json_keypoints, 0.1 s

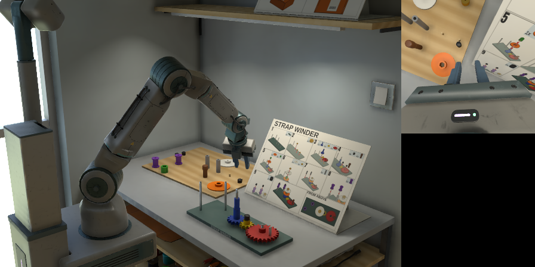R 617 -26 117, 39 24 -89, 51 -86 0, 30. Base. Camera -577 -1307 793, 59 75 -30, 79 -62 -1
{"arm": {"points": [569.8, -54.6, 223.2, 604.2, -4.5, 116.7, 629.8, -47.4, 116.5]}, "base": [0.0, 0.0, 0.000]}

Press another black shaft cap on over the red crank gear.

{"arm": {"points": [589.0, 12.3, 224.5, 622.0, 60.5, 116.7, 647.2, 17.4, 116.7]}}
